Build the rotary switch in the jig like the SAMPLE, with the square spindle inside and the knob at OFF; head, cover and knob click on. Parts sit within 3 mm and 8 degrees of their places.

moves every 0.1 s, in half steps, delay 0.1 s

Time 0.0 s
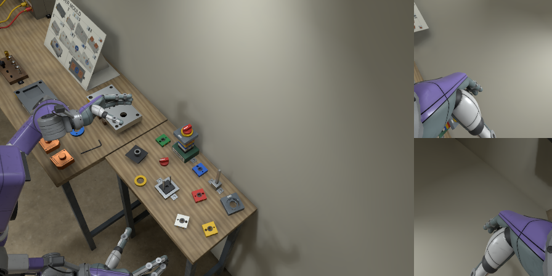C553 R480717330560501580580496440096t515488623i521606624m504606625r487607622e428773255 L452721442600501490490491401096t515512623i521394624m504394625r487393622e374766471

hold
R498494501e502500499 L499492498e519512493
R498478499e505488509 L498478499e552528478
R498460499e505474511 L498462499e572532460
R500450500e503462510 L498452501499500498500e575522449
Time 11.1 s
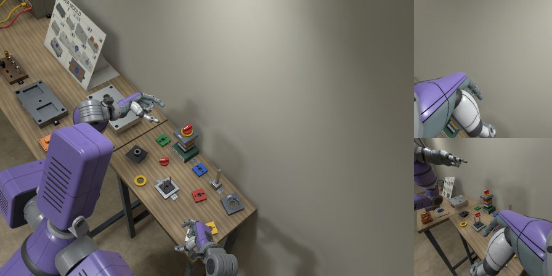C553 R503777360437576516523499597041t515508624i516586625m506543574r490540566e510792277 L479732449591537481483493402040t515491625i515415625m506457574r490460566e408780460

R498494494 L525542460508532521500e464484514
L523542463509532518500e485494504
L525542462509534518500e502504499
L527540460511532518500
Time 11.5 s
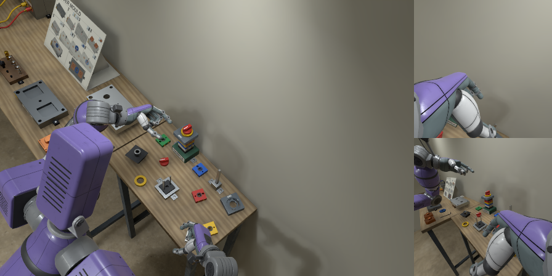C553 R502775357436576515523499597041t515508624i516586625m506543574r490540566e510791276 L483742439578551463461493408042t515492625i515414626m506457574r490460566e402778462

L527542460510532516500
L525542460512532515500
L527542460514532515500
L526542458514532515500
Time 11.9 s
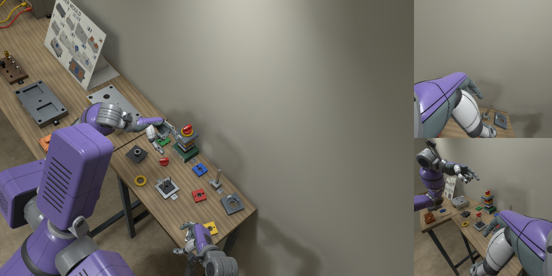C553 R502775357436575515523500597041t515508624i516586625m506543574r490540566e510791276 L488752430560563451440494420042t515492625i515414626m506457574r490460566e405780461

L526544456514532513500
L526544456516532512500
L526544458518532512500
L527544455517532510500
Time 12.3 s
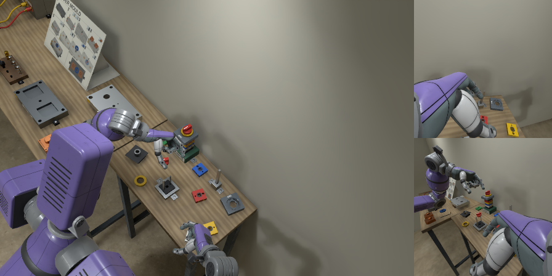C553 R502775357436576515523500597041t515508624i516586625m506543574r490540566e510791276 L493762421540574446424495436042t515492625i515414626m506457574r490460566e411781458

L526544456517530508500
L526544456519532507500
L526544456520532507500
L525544454520530505500
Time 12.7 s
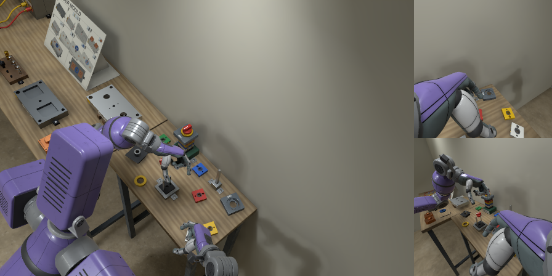C553 R502775357436576515523500597041t515508624i516586625m506543574r490540566e510791276 L499772411522583449411496455042t515492625i515414626m506457574r490460566e419782455

L527546454520532505500
L525548454519532503500
L525550452519532503500
L525550452519530501500
